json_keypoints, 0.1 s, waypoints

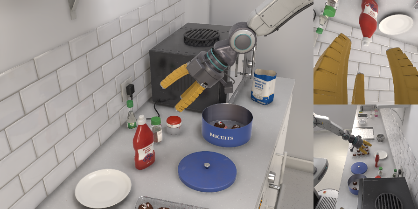R 563 243 243, 63 30 -71, -65 70 -28, 68. Camera 85 946 689, 54 -69 -48, -81 -59 -5
{"arm": {"points": [487.2, 206.7, 328.7, 592.3, 212.1, 255.9, 534.5, 274.2, 230.9]}}

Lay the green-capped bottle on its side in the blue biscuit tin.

{"arm": {"points": [499.2, 202.2, 321.8, 602.2, 203.1, 246.2, 551.1, 272.0, 228.3]}}
